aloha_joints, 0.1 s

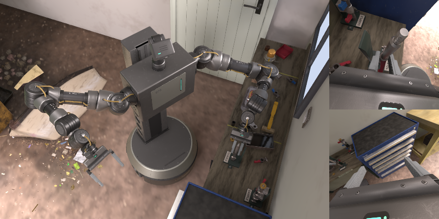R joints 62 129 -50 144 -27 6 -62, 352 -467 334, 83 20 -53, 20 -98 -6, 110. L joints 71 48 -73 118 -55 -15 -89, 535 149 100, 36 -57 -74, -85 -53 0, 25. Torso joints 596. Base. Camera 891 -504 1560, -46 29 -84, 57 82 -4
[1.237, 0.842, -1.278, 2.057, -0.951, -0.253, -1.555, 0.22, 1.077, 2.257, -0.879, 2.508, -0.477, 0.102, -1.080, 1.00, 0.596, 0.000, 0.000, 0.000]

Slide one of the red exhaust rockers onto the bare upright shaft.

[1.160, 0.838, -1.292, 2.020, -0.887, -0.286, -1.642, 0.17, 1.078, 2.257, -0.881, 2.508, -0.476, 0.101, -1.081, 1.00, 0.596, 0.000, 0.000, 0.000]
